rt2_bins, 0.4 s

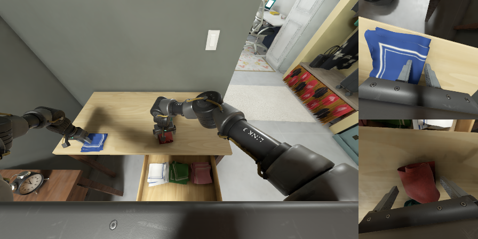R 531 91 820, 10 3 -99, -26 97 0, 108. L 493 610 794, 4 -5 -100, 0 100 -5, 34. Base. Head 0 52. Camera 124 -1 1503, 61 0 -79, 0 -100 0

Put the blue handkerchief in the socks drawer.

0 128 128 113 128 128 128 4 129 122 128 127 128 128 217 128 128 128 128 128
